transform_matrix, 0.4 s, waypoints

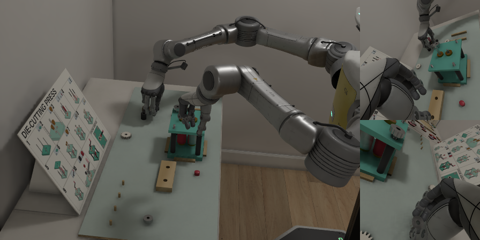R 766 -156 51, 0 0 -100, 34 94 0, 20, tips 16 33 134, 26 69 135, 7 69 135, -11 46 60. L 593 235 232, 0 0 -100, -65 76 0, 29, tips 15 -28 134, 25 -74 135, 7 -73 135, -11 -43 71. Base. Camera 562 1414 958, 6 -86 -51, -99 -10 5
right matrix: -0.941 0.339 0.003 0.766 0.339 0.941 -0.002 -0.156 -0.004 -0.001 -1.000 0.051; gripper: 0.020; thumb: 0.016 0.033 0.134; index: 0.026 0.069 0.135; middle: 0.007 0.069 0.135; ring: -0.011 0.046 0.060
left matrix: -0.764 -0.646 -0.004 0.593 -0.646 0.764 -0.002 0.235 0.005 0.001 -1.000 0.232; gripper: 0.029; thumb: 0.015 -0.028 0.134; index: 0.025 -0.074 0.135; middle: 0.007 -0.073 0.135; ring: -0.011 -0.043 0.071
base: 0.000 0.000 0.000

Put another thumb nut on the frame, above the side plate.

right matrix: -0.941 0.339 0.003 0.681 0.339 0.941 -0.002 -0.105 -0.004 -0.001 -1.000 0.150; gripper: 0.005; thumb: 0.017 0.046 0.131; index: 0.024 0.061 0.133; middle: 0.007 0.064 0.133
left gripper: 0.030; index: 0.026 -0.074 0.135; ring: -0.011 -0.043 0.072
